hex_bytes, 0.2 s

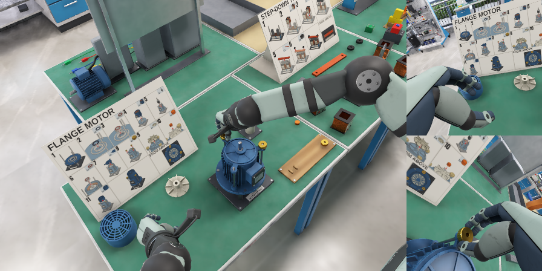R -3 712 590, 0 100 0, -35 0 94, 19, tips 12 23 104, 20 56 105, 5 54 105, -9 35 48. L -155 673 292, 21 86 47, 91 0 -41, 38, tips 13 -14 104, 20 -65 106, 5 -65 106, -8 -34 56. Base. Camera 902, -7 77 64, 100 10 0

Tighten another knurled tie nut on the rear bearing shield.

8107F17EC7FC80DA8AF1A7EC7A581781483280D7FB81980A80080C7F97FD7FC801800800800868800800800800800800800800800800800800800800800
